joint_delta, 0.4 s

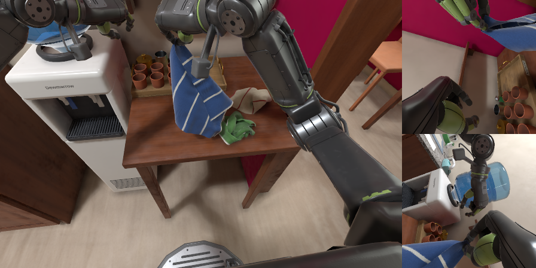R joints 65 16 -35 111 39 -83 -11, 547 -14 321, 65 2 -76, 39 85 36, 0, tips 14 41 123, 17 51 124, 6 45 63, -10 43 56, -22 42 51. L joints 84 39 -62 88 71 -49 -26, 654 127 303, 66 0 -76, -36 88 -32, 11, tips 15 -29 124, 15 -65 125, 7 -44 74, -10 -40 66, -22 -39 58. Torso joints 374. Base. Head -8 52. Camera 98 -10 536, 61 -9 -79, -14 -99 0

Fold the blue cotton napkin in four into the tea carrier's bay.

R554471548421551432570500t503513496i502488495m500500500r499500500l500500500 L497512494492549483548504t500503500i500498500m500500500r500500500l501500502 B500500500 E500500
